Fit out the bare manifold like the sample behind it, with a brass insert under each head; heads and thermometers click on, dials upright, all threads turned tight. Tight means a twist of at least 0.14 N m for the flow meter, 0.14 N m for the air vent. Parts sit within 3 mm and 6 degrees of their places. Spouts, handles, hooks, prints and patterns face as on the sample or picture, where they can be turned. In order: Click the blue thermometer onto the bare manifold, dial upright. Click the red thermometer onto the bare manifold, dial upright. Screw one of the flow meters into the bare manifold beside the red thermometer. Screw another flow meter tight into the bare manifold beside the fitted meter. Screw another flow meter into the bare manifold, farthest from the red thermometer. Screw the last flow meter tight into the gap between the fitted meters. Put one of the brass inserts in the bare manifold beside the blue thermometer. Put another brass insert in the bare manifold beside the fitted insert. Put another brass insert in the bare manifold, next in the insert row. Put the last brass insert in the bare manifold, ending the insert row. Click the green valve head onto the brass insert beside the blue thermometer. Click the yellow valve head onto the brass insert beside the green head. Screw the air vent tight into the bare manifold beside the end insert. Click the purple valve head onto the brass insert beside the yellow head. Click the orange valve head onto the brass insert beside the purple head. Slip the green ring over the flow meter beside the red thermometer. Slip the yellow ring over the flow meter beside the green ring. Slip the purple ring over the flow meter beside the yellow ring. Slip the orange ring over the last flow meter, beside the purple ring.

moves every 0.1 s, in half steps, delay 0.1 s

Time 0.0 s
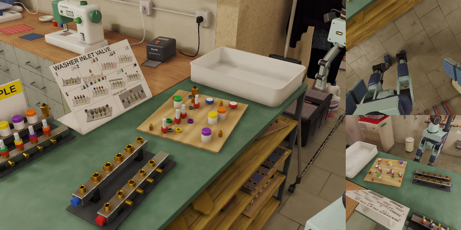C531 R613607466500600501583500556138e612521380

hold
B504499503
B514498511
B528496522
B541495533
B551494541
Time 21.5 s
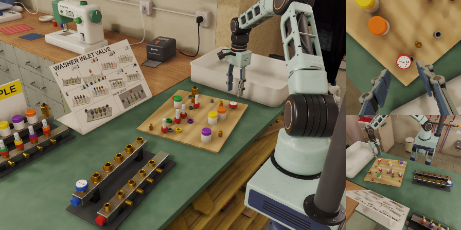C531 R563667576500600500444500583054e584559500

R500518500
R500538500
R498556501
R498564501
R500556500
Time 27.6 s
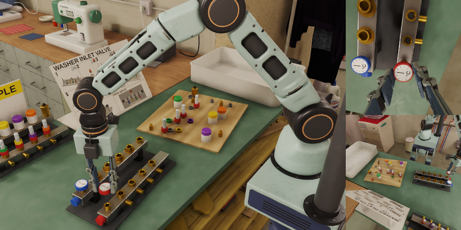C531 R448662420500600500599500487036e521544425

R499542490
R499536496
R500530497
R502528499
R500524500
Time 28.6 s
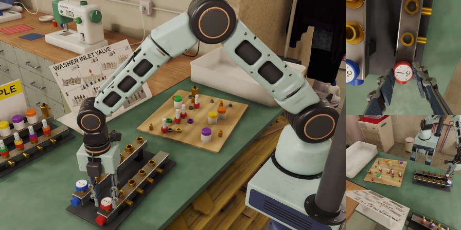C531 R448674418499600500599501486036e516550424

R500522500
R500512500
R500504500
R500498500
hold
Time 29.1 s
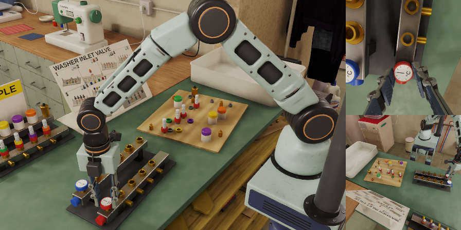C531 R448674418499600500599501486036e516549424

hold
R500498500499500498515
hold
hold
hold
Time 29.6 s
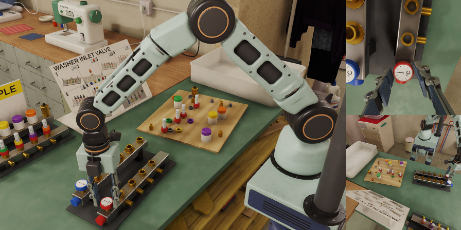C531 R448674418500600500599500486049e516549424

R500500500
hold
R500490500
R500472500
R503458513500492500500
R513454536500476500500
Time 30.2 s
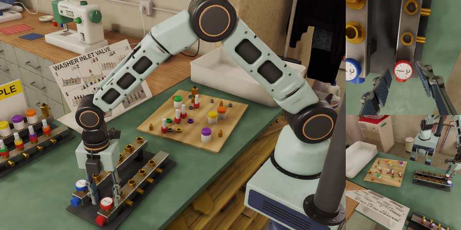C531 R448671418500600500599500486052e518548424

R524460564500458500500
R532472589500444500500
R535486602500438500500
R536494603499436498500
R538496605500434497500
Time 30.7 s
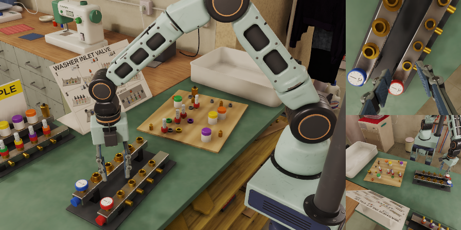C531 R454662437499600500597501526052e526541435

R538496605500434500500
R536498603500436500500
R538498605500436500500
R536498606500434500500
R535498605500434500500
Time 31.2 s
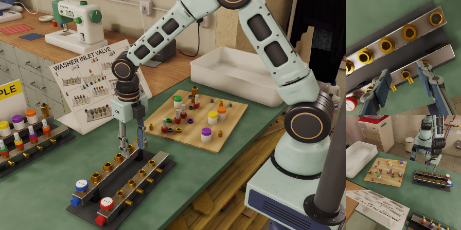C531 R465661466500600500564500577052e534539451

R536498603502434499500
R538498605502434499500e531512560
R536496606500434500500
R536496606500436500500
R538500605500434500500
